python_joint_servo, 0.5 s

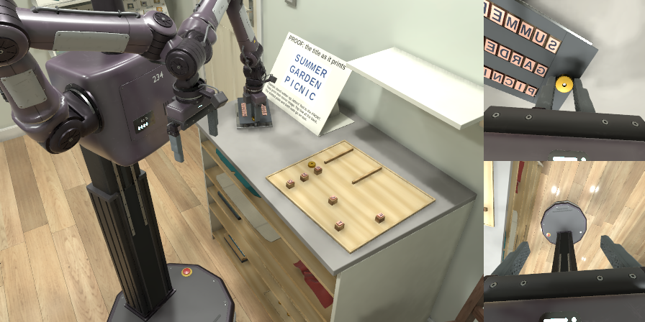R joints 160 21 -114 125 -51 55 -160, 306 -29 426, 0 0 -100, 0 -100 0, 110. L joints 32 118 -116 99 -9 15 -42, 11 619 52, 0 0 -100, 88 -47 0, 27. Torso joints 820. Base. Camera 887 -611 1004, -48 62 -62, 81 59 -4
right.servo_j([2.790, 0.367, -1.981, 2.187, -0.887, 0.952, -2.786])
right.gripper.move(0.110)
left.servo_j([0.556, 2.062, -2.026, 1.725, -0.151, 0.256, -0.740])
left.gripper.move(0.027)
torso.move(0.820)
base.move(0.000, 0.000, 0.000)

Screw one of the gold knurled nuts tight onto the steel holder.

right.servo_j([2.788, 0.366, -1.981, 2.187, -0.886, 0.951, -2.785])
left.servo_j([0.302, 2.007, -1.917, 1.721, 0.014, 0.259, -1.770])
left.gripper.move(0.015)
